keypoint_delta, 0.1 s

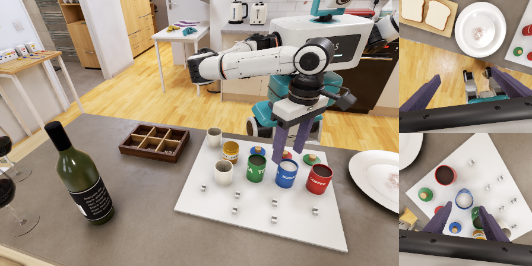R 218 406 433, 0 100 1, -88 0 -48, 68. L 625 241 542, 0 100 0, -99 0 -14, 128. Base. Camera 1445, -3 60 80, 100 5 0

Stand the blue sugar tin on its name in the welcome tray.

R508505496502500498502500498 L500500500 B500500500
